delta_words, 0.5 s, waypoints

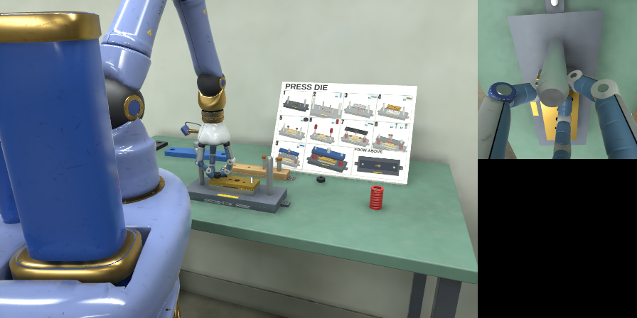R -76 402 1000, 0 100 -1, 82 1 57, 15, tips 0 -13 144, 12 -4 142, -11 18 145. Base. Camera 469, -1 34 94, 100 3 0

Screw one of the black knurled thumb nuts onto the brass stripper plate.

R right 0 close 15t500505497i492502497m507490495 B500500500
